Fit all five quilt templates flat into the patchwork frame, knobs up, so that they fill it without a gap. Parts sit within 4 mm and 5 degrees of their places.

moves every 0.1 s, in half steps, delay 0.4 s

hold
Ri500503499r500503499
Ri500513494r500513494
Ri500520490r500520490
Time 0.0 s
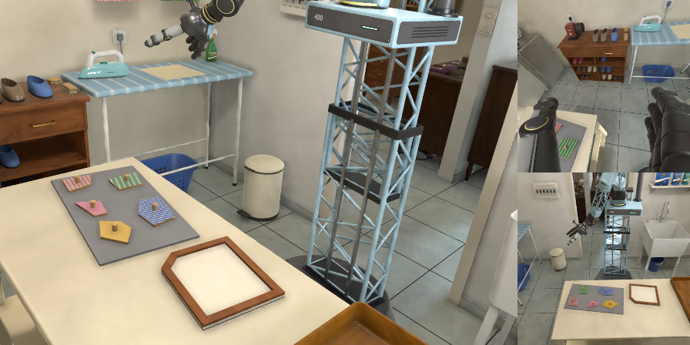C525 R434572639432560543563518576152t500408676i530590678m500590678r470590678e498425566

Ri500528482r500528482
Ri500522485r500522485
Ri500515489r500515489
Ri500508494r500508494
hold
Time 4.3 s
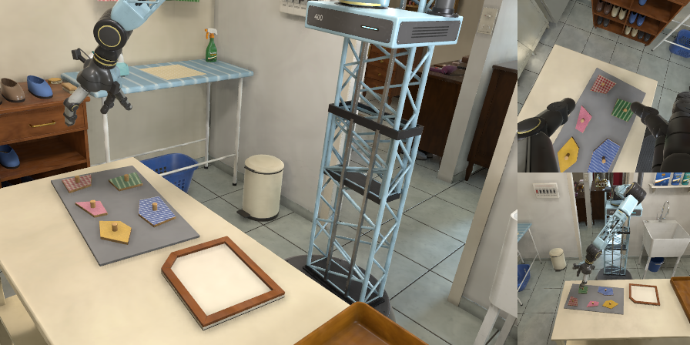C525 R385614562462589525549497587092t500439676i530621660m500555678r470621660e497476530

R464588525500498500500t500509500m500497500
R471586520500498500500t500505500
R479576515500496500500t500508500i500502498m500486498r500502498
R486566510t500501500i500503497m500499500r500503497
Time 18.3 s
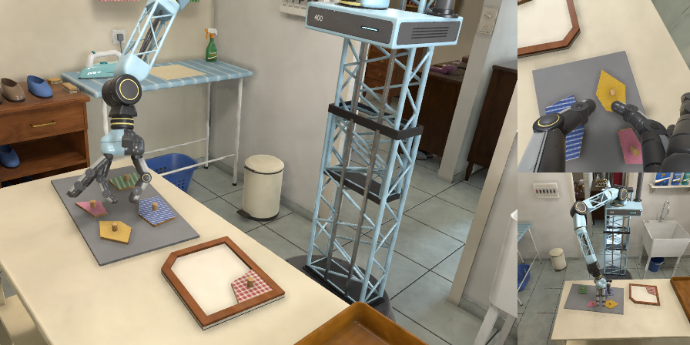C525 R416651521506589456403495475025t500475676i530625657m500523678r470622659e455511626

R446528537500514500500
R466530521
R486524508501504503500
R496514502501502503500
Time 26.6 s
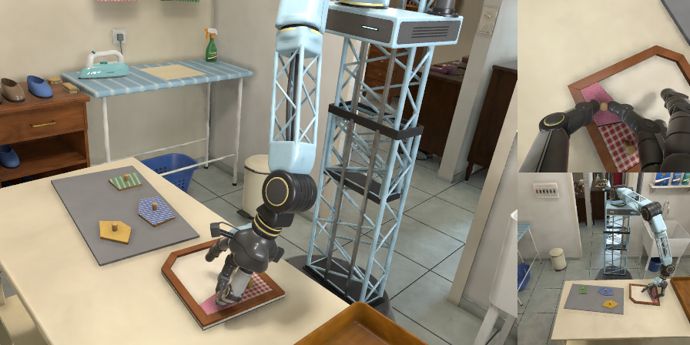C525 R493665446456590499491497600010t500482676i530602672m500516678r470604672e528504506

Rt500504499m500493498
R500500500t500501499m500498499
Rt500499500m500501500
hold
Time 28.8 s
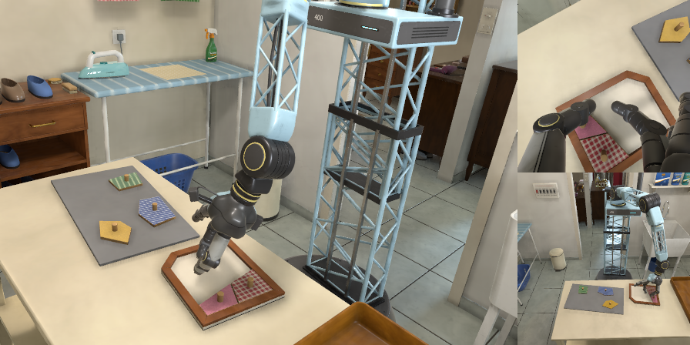C525 R476651460456590502497496600025t500474676i530625657m500523678r470624658e518487512

R414498571501506498500e452494536
R414500571500506500500
R413500573502508501500i500502498
R414500571501508498500
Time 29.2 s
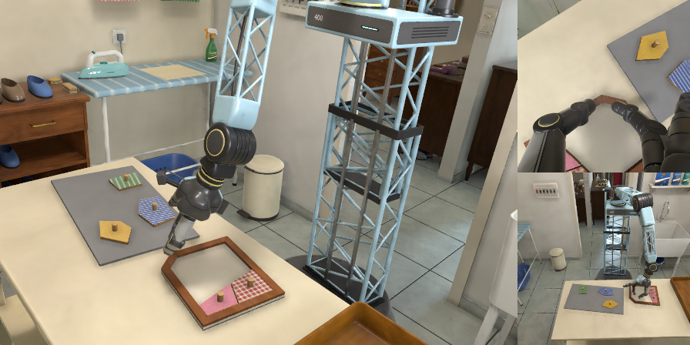C525 R457651475457590505503496600025t500474676i530623658m500523678r470623659e507485520

R415500569501508498500
R415504569500506500500
R421510566500506500500e456516544
R436522554500506500500e469526530
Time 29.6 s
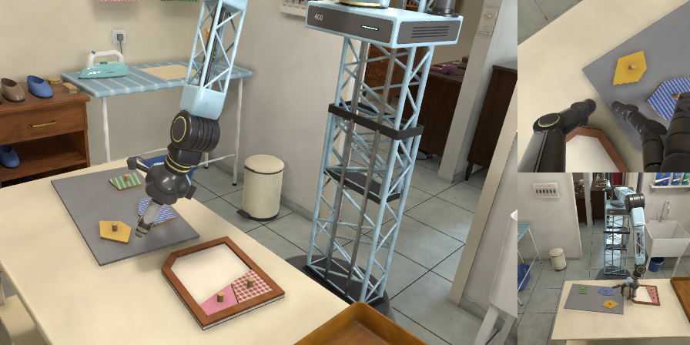C525 R438651491457590508508495600025t500474676i530623659m500523678r470623659e495485530

R454530537500504500500e477534521
R478528520e485530512
R492518505
R500510500
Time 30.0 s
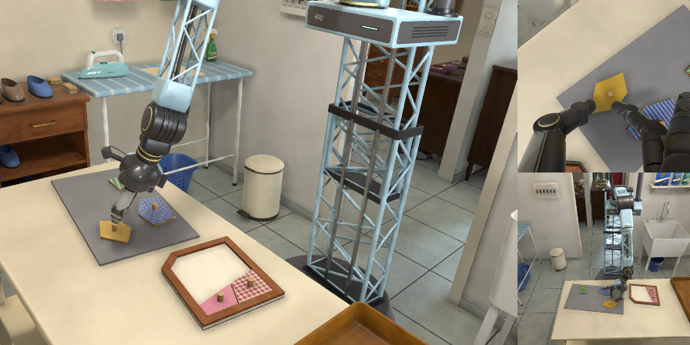C525 R421653505458590510513495599025t500474676i530623659m500523678r470623659e485489539

hold
R500500500
hold
hold
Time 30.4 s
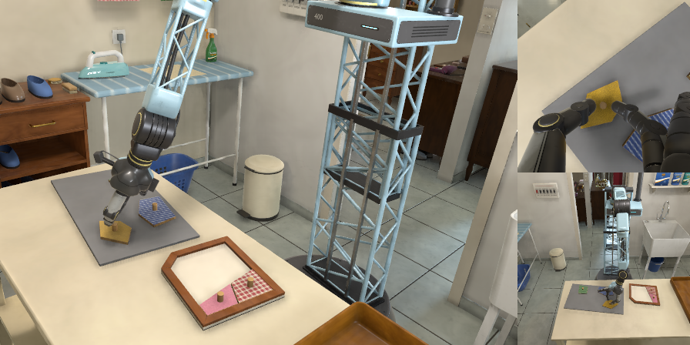C525 R418658507459590511513495599025t500474676i530623659m500523678r470623659e483494541

hold
R502514501
R502528504
R502530504
R501522503
R500512500
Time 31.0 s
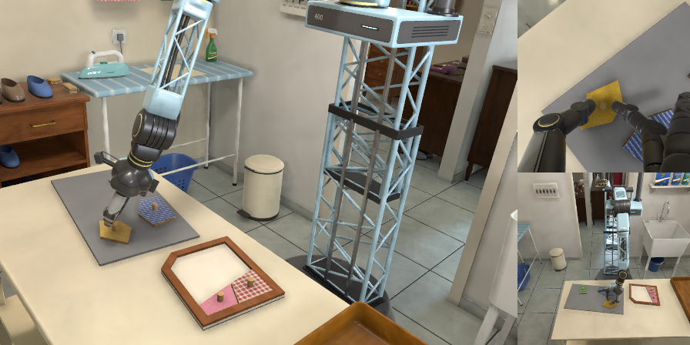C525 R418658507458590510513495599025t500474676i530623659m500523678r470623659e483495541

hold
hold
hold
R500500500
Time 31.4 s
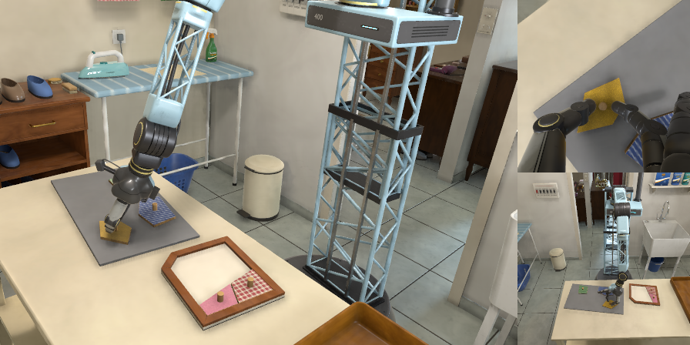C525 R418664508458590511513495599025t500474676i530623659m500523678r470623659e483500541

Rt500502500i500502498m500499500
Rt500506500m500495500
R500500500
Rt500506500m500495500
Rt500506500m500495500
R500500500t500505500m500495500
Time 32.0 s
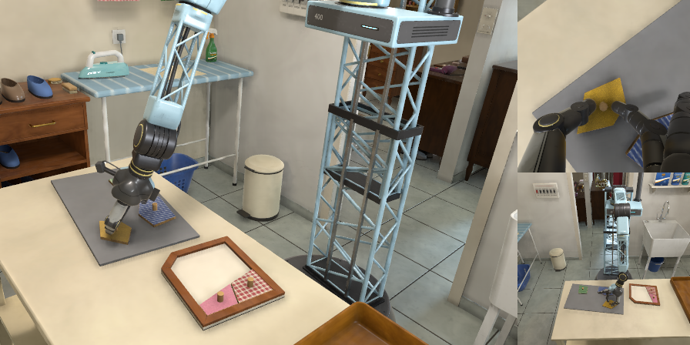C525 R418665508458590510513495599023t500476676i530622659m500522678r470623659e483500541

Rt500501500m500495500
Rt500503498i500502498m500496498r500501499
R500498500t500504498i500498501m500493497r500497502
R500486500t500505498i500495504m500494497r500494505
R500470500500498500500t500506498i500495504m500493497r500493505
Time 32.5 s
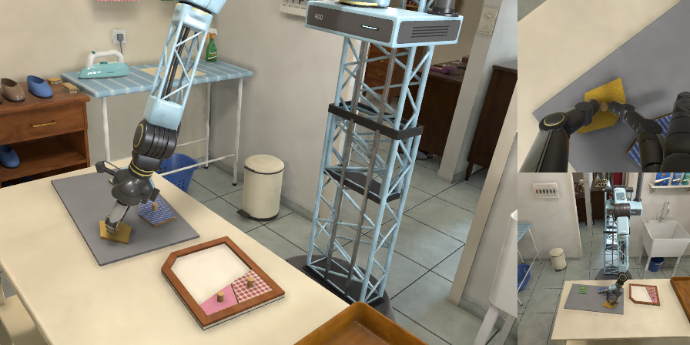C525 R418665508458590510513495599012t500482677i530622660m500517679r470623659e483500541

R507456497500484500500i500497502m500493498r500496503
R516450493500468500500i500499501
R523462489500464500500e537446467
R526476488500468500500i500502499r500502498e539464463
R526484488501470498500e528470477
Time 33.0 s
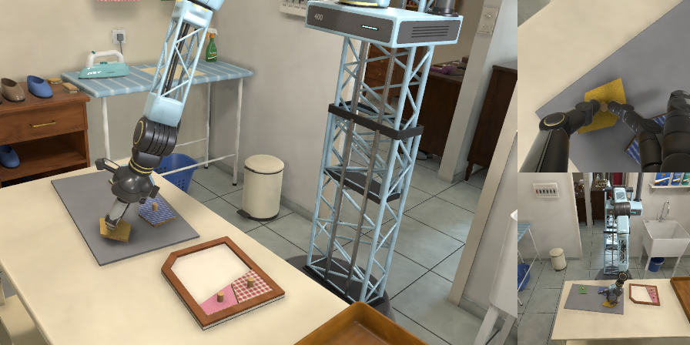C525 R418660508458590509511495599011t500482676i530614666m500517678r470613667e484494540

R527486491501472498500e496474510
R529492492500472500500e468478541
R529494487500470500500e453486558
R533494481498464499500e454488559
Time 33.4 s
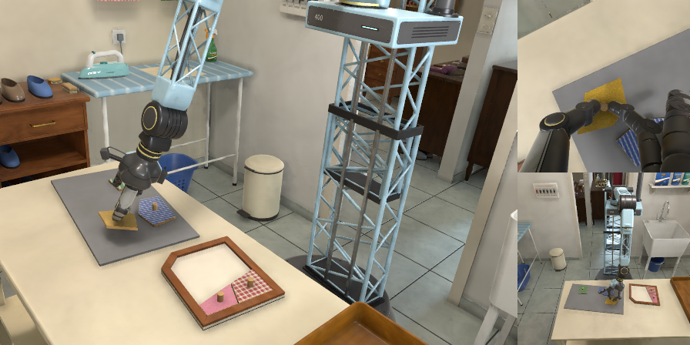C525 R423653505457590498485495599011t500483676i530612667m500517678r470609670e491484534

R541496476498458499500
R544498475498454499500
R543500477498454499500i500499501m500492497
R544500478498456499500
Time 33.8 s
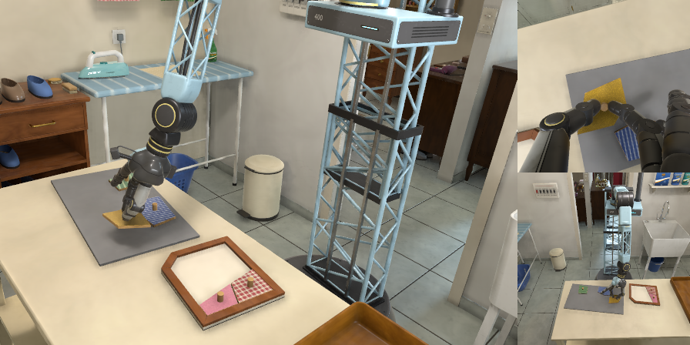C525 R429651502458590489463494593010t500483676i530613667m500517678r470607671e483481543

R544500478498456499500
R544502478499454497500
R543502477498454496500
R543500477497454498500
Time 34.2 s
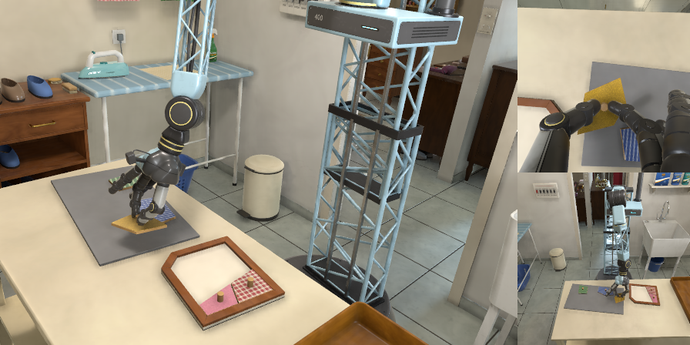C525 R439651496464590476434494575010t500483676i530613667m500517678r470607671e478480552

R541500479498454499500
R544500475499454497500
R542500474499456497500
R541502476498456499500
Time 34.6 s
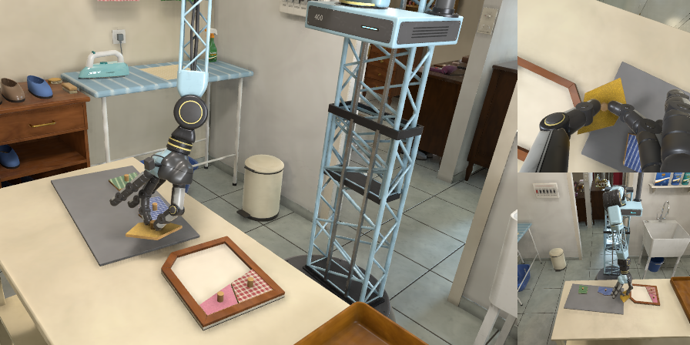C525 R449651491475590465412495548010t500483676i530611668m500517678r470607671e473481559

R541506479498454499500
R541510479498454499500
R539516479499456497500
R532524480499458497500
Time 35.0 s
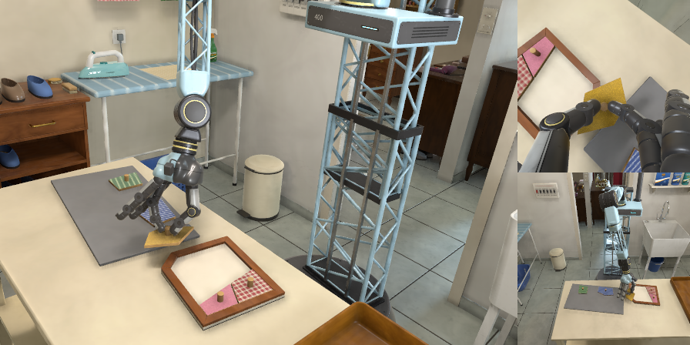C525 R459651485489590459401495515010t500483676i530611668m500517678r470607671e471483562

R523534486500464500500
R512528491500478500500
R507520497
hold
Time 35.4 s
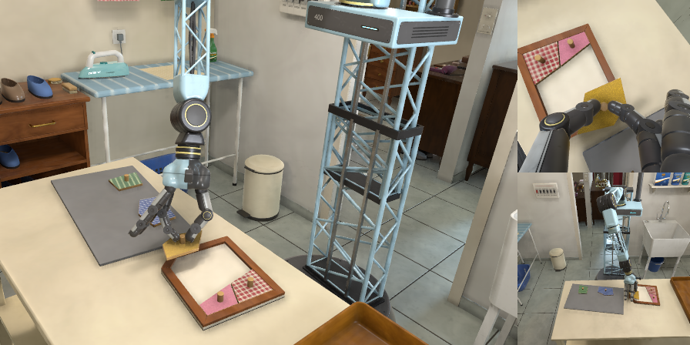C525 R468654480504590457402495481010t500483676i530611668m500517678r470607671e469490564

R501504503498500499500
hold
hold
hold
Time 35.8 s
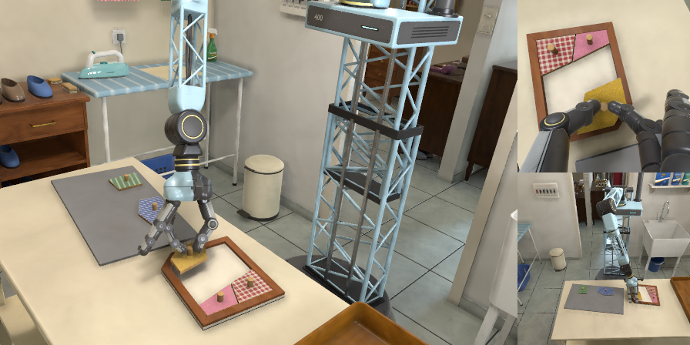C525 R470659479510591459406495468010t500483676i530611668m500517678r470607671e469496563

R501506498499500502500
R504510498500498504500
R504512498500498504500
R502510497
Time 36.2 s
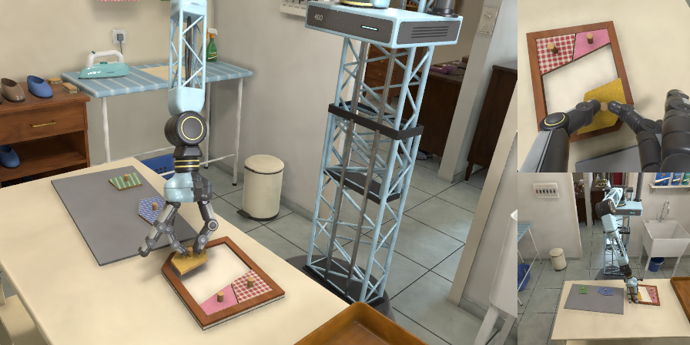C525 R470660479510590458406495467010t500483676i530611668m500517678r470607671e468496565

R500510500
R499510502
R499510502
R500508500
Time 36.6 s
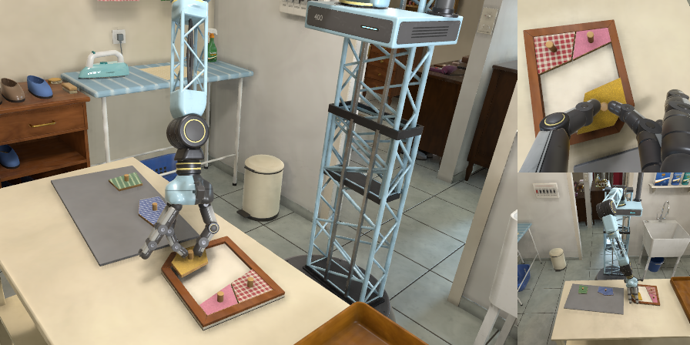C525 R471662478508590458406493467010t500483676i530611668m500517678r470607671e469498563

R497504501
R494502501
R494502501
R497504501
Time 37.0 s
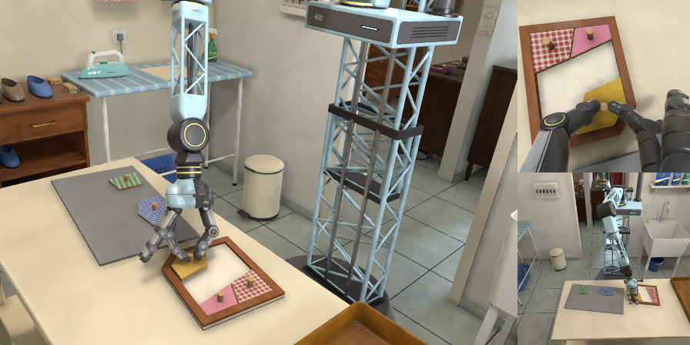C525 R471664478508590458406493467010t500483676i530611668m500517678r470607671e469500563

hold
hold
hold
R499502502t500502500m500496499r500503498
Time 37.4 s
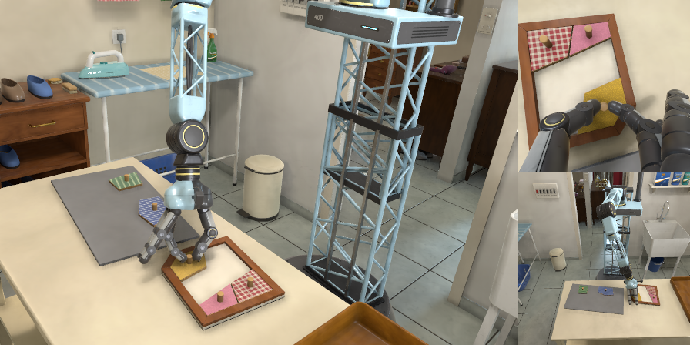C525 R470665478508590458406493467010t500483676i530611668m500516678r470607671e468501563

Rt500501500m500499500r500501500
Rt500499500m500501500
hold
Rt500499500m500501500r500499500
Rt500498500m500502500r500501500
Rt500496500m500503500
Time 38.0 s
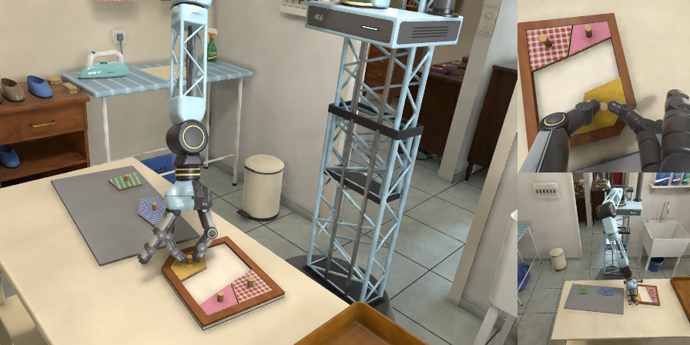C525 R470665478508590458406493467012t500482676i530611668m500517678r470607671e468501564

Rr500501500
Rt500496500
hold
R500492500t500494500i500502499m500502500r500502499
R500480500t500492500i500508494m500503500r500509493
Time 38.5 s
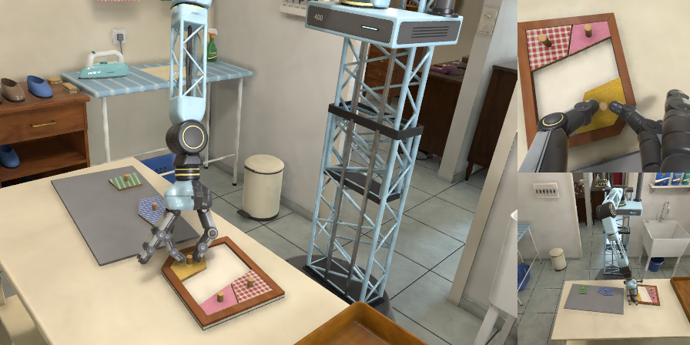C525 R470665478508590458406493467017t500480676i530611668m500520678r470608670e468501564

R495458509499506502500t500496500i500507495r500508494
R486438527500518500500t500499500i500508494r500513489
R476438551503528499500i500507494r500513490
R464460574503534499500i500506494
R456482586501536498500t500501500
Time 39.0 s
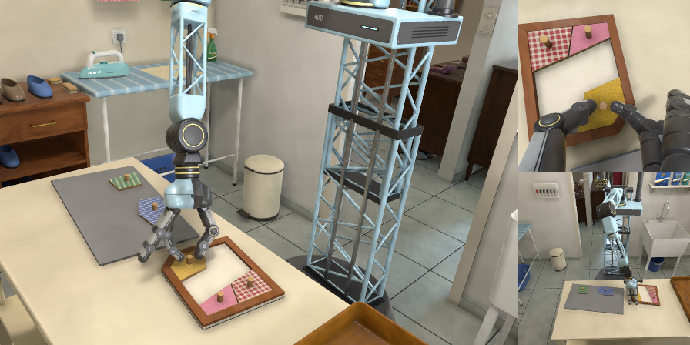C525 R470662479508590457406493467025t500474676i530614666m500522678r470610669e468496564

R450494592501538498500i500505496r500505496
R451498594501538498500r500504496
R454500594501538498500i500505496
R453502591503538499500i500505496
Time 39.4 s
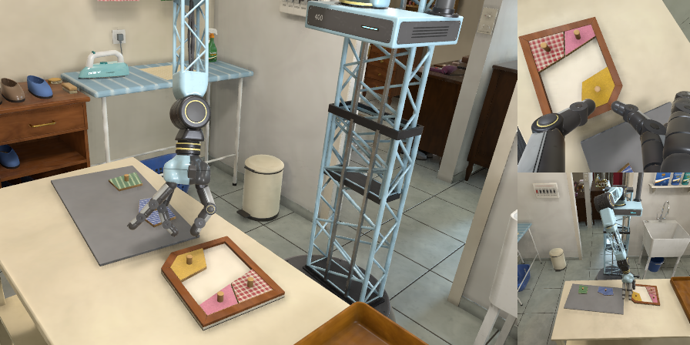C525 R463651491498591458401493489026t500474676i530620661m500523678r470620661e466484573

R451500590503538499500i500503497
R451502590501538498500i500501499
R451508590500536500500i500501499
R460518579503532499500i500503497
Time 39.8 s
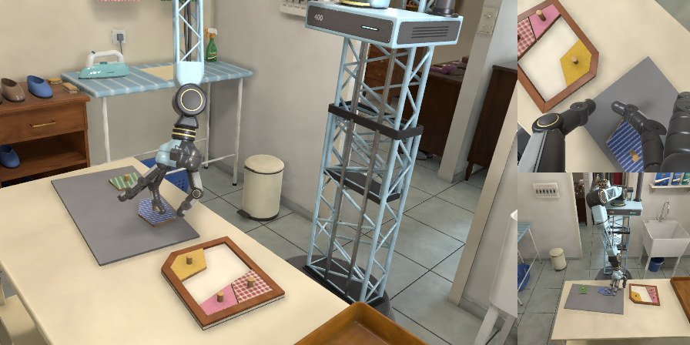C525 R452651512487591460402494518026t500474676i530623659m500523678r470624658e462481586

R469526558503526499500i500503497
R482528533500518500500
R493522515
R498514503
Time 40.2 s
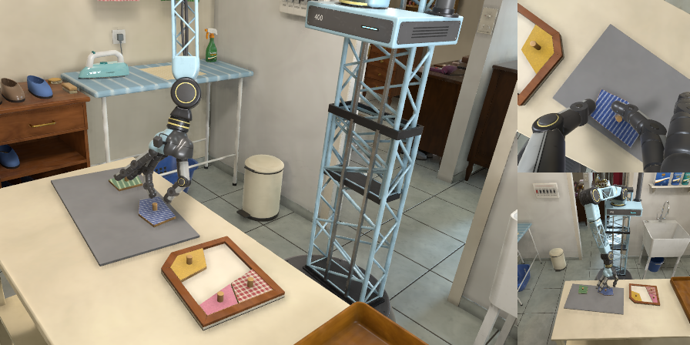C525 R441652532478591466411495545026t500474676i530623659m500523678r470625657e459481598

hold
R501502498
hold
hold
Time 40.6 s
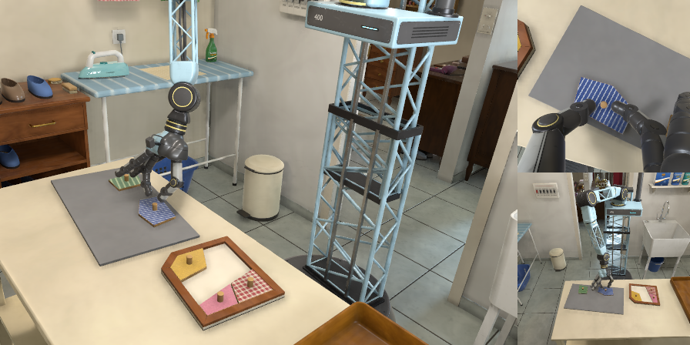C525 R437657539475591468416495554026t500474676i530623659m500523678r470625657e457486601

hold
hold
R499514502
R498530503
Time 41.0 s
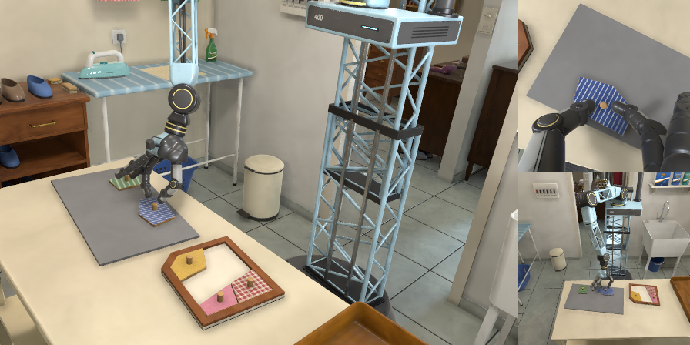C525 R437658539474591469416495554026t500474676i530623659m500523678r470625657e457486601

R500532504
R499522502
R500512500
hold
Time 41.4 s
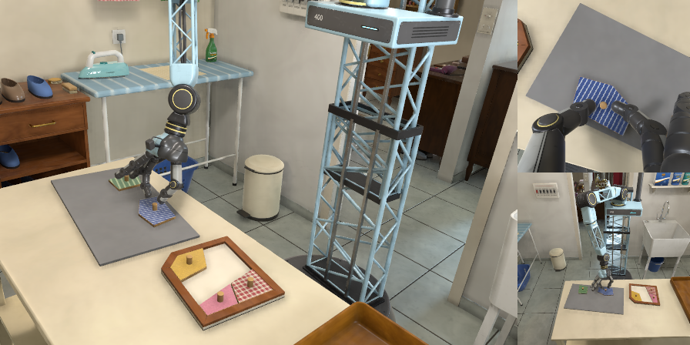C525 R437660539474591469416495554026t500474676i530623659m500523678r470625657e457490601

hold
hold
hold
R501500498t500501501i500502498m500498500
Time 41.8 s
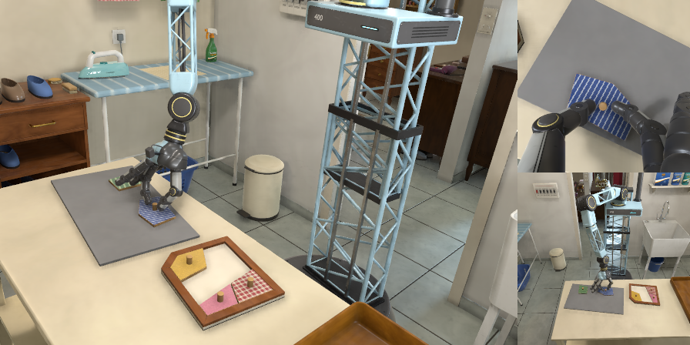C525 R437664539475591469416495554026t500474676i530623659m500523678r470625657e457493602

Rt500504501m500494500
Rt500505500
Rt500506500m500494500
Rt500506500m500494500
Rt500506500m500494500
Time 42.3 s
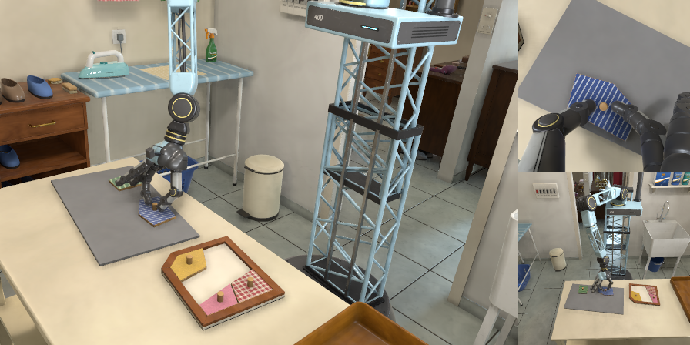C525 R437664539474591469416495554023t500475676i530622659m500522678r470625657e457493601

Rt500506500m500498500
Rt500503499i500502498m500495498r500499501
R500498500t500504498i500498501m500492496r500494505
R500486500i500495504m500491496r500493506
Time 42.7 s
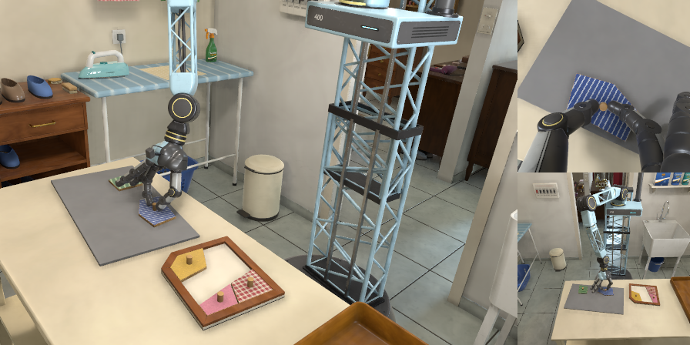C525 R437664539474591469416495554011t500481677i530622660m500516679r470625657e457493601

R502470497t500506498i500495504m500490497r500492506
R517450484i500497502r500492506
R532438468r500492506
R552452447r500492505
R565474432i500502498r500492505
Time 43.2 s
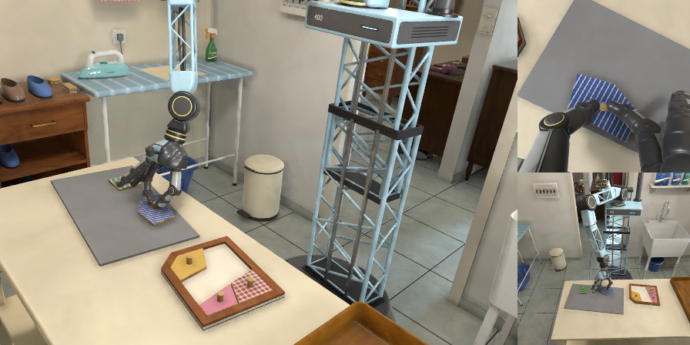C525 R437661539474591469416495554010t500481676i530614666m500515678r470618662e457490601

R572490425503498499500r500492505
R572496425
R574500426500498500500
R574500426
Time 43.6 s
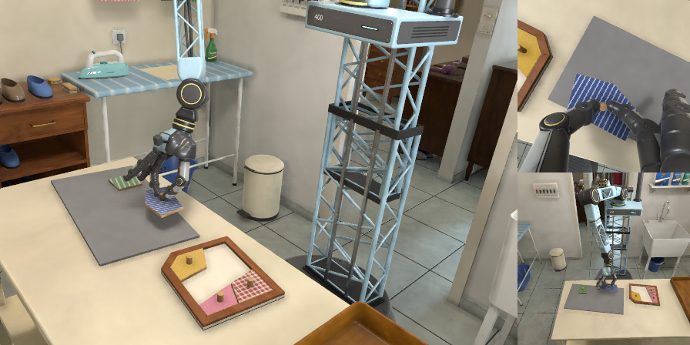C525 R448651528474591468416495554010t500481676i530609670m500515679r470609669e460480591

R574500426500498500500
R575500424
R575500424500498500500
R571500427500498500500
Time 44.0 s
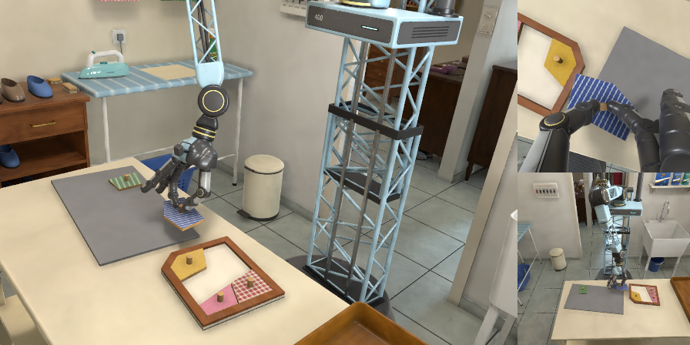C525 R464651512475592469415495553010t500481677i530607671m500515679r470604672e466480573

R570506428500498500500
R567516431
R552530447
R533538469500498500500
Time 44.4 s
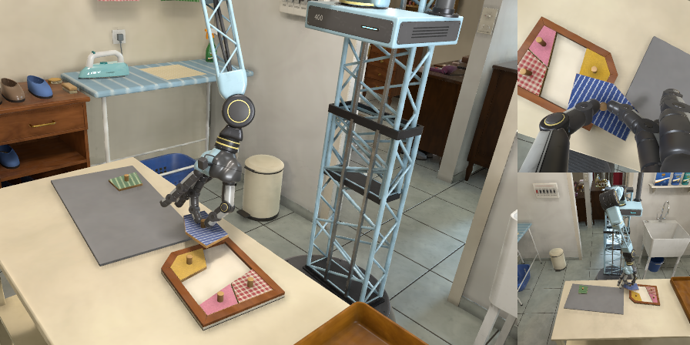C525 R480651495475592468415495552010t500481677i530607671m500515679r470604672e475481556

R513530487
R504518498
R500508500
hold
